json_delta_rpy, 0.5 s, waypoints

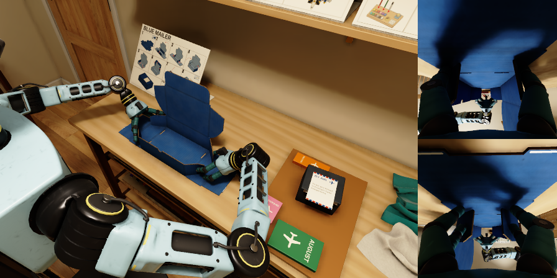R 496 -171 32, 0 71 -71, -100 0 0, 75, tips 19 -45 131, 19 46 131, -19 48 131, -19 -48 131. L 503 134 28, 1 -70 -71, 100 0 2, 112, tips 20 61 134, 19 -68 130, -19 -91 116, -19 92 115. Base. Camera 41 -485 743, 57 40 -72, 59 -81 2

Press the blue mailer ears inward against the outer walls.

{"right": {"position": {"x": 0.1, "y": 5.0, "z": 0.2}, "thumb": {"thumb_x": 0.0, "thumb_y": -0.4, "thumb_z": 0.0}, "index": {"index_x": 0.0, "index_y": -0.5, "index_z": 0.4}, "middle": {"middle_x": 0.0, "middle_y": -5.0, "middle_z": 1.0}, "ring": {"ring_x": 0.0, "ring_y": 3.0, "ring_z": 0.8}}, "left": {"position": {"x": -3.4, "y": -1.1, "z": -7.5}, "rotation": {"roll": -0.2, "pitch": 1.7, "yaw": 0.0}, "grip": 0.88, "thumb": {"thumb_x": 1.0, "thumb_y": -6.2, "thumb_z": 1.8}, "index": {"index_x": 0.0, "index_y": 2.8, "index_z": 1.5}, "middle": {"middle_x": 0.0, "middle_y": 0.5, "middle_z": 0.4}, "ring": {"ring_x": 0.0, "ring_y": 0.3, "ring_z": -0.3}}, "base": {"forward": -0.1, "left": -0.1, "turn_left": 0.0}}
